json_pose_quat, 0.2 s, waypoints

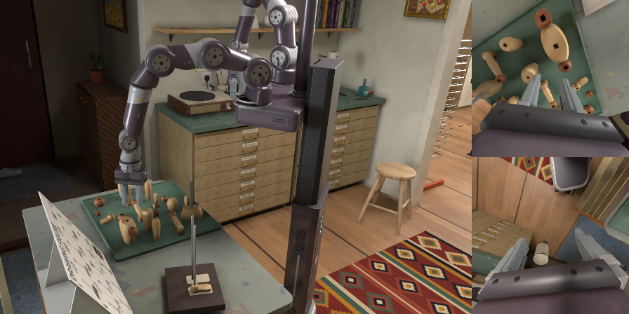R 306 -277 359, 0 0 -100, 0 100 0, 94. L 383 458 123, 1 2 -100, 95 32 1, 40. Base. Camera -376 1427 799, 34 -86 -39, -92 -38 4
{"right": {"position": [0.306, -0.277, 0.359], "rotation": [0.000, 0.000, 1.000, 0.000], "gripper": 0.094}, "left": {"position": [0.383, 0.458, 0.123], "rotation": [0.002, -0.583, -0.812, -0.009], "gripper": 0.040}, "base": [0.000, 0.000, 0.000]}

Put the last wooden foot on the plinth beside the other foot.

{"right": {"position": [0.306, -0.276, 0.359], "rotation": [0.001, 0.000, 1.000, 0.001]}, "left": {"position": [0.425, 0.448, 0.124], "rotation": [0.024, -0.645, -0.763, -0.029]}}
